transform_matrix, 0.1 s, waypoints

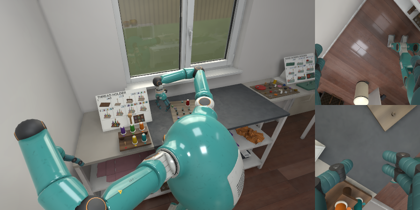R 406 -291 177, -11 -8 -99, -99 -8 12, 44, tips 0 -31 145, 12 30 146, -12 30 147. L 316 484 359, 0 0 -100, 0 -100 0, 126, tips 0 75 145, 12 -74 147, -12 -74 147. Base. Camera -195 528 892, 52 -65 -56, -80 -60 -6
right matrix: 0.091 -0.990 -0.110 0.406 -0.993 -0.083 -0.081 -0.291 0.071 0.116 -0.991 0.177; gripper: 0.044; thumb: 0.000 -0.031 0.145; index: 0.012 0.030 0.146; middle: -0.012 0.030 0.147
left matrix: 1.000 0.000 0.001 0.316 0.000 -1.000 -0.002 0.484 0.001 0.002 -1.000 0.359; gripper: 0.126; thumb: 0.000 0.075 0.145; index: 0.012 -0.074 0.147; middle: -0.012 -0.074 0.147
base: 0.000 0.000 0.000

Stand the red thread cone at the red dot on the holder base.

right matrix: -0.168 -0.975 -0.149 0.401 -0.973 0.188 -0.133 -0.379 0.158 0.122 -0.980 0.168; gripper: 0.043
left matrix: 1.000 0.000 0.000 0.315 0.000 -1.000 0.000 0.484 0.000 0.000 -1.000 0.359
